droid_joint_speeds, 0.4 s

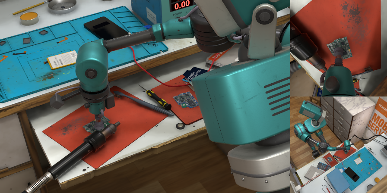R joints 120 -18 -104 48 -86 75 -31, 450 191 4, 3 3 -100, 99 12 3, 0. Torso joints 272. Camera -422 440 772, 73 -32 -61, -44 -89 -7

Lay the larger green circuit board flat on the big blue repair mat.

[0.09, 0.04, 0.04, 0.10, 0.02, 0.05, 0.06, 1.00, 0.000]
